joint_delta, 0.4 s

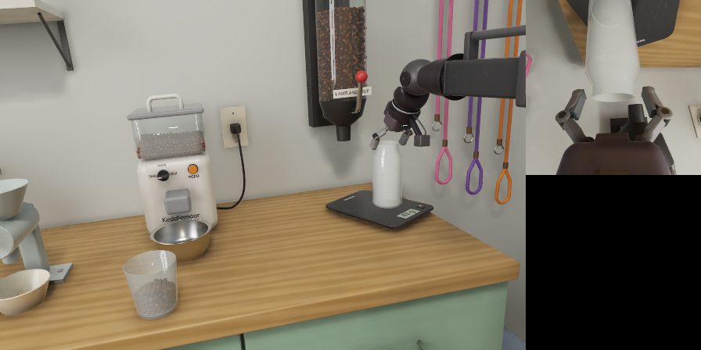R joints -52 108 134 0 -56 1, 559 655 169, 34 44 -83, -78 62 1, 70. Torso joints 731. Camera -370 373 378, 79 56 -27, 56 -83 -8

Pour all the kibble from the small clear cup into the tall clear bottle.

R500496496501505500499
